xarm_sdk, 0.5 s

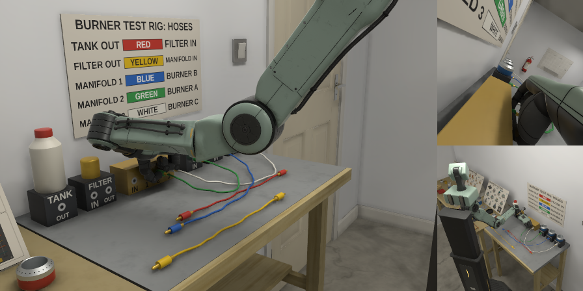R 545 -357 26, -8 -37 -92, -63 -70 34, 0, tips 19 42 127, 25 68 130, 8 54 76, -13 51 68. Base. Camera 304 675 383, 8 -96 -25, -100 -8 -2
arm.set_servo_cartesian([545.1, -356.8, 26.1, 159.8, -10.1, -38.0])
arm.set_gripper_position(0)
arm.move_thumb(19.1, 42.3, 127.1)
arm.move_index(24.6, 67.7, 130.2)
arm.move_middle(8.4, 54.3, 76.0)
arm.move_ring(-13.4, 51.4, 67.5)
base.move(0.0, 0.0, 0.0)

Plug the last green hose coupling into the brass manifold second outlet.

arm.set_servo_cartesian([545.4, -355.3, 26.6, 159.9, -10.0, -37.7])
arm.set_gripper_position(8)
arm.move_thumb(19.3, 41.0, 127.2)
arm.move_index(24.5, 69.0, 130.5)
arm.move_middle(8.4, 54.4, 76.0)
arm.move_ring(-13.4, 51.4, 67.4)
base.move(0.1, 0.0, 0.0)
